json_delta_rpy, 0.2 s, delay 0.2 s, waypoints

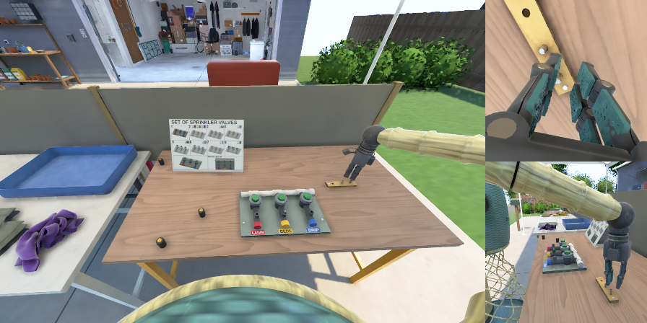R 723 -567 67, -1 0 -100, 78 -63 -1, 23. Base. Head 0 41. Camera 135 -1 665, 76 -1 -65, -1 -100 0

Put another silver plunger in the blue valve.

{"arm": {"position": {"x": 0.8, "y": -1.0, "z": -3.5}, "rotation": {"roll": -0.3, "pitch": -0.4, "yaw": 0.0}}, "base": {"forward": 0.2, "left": 0.0, "turn_left": 0.0}}
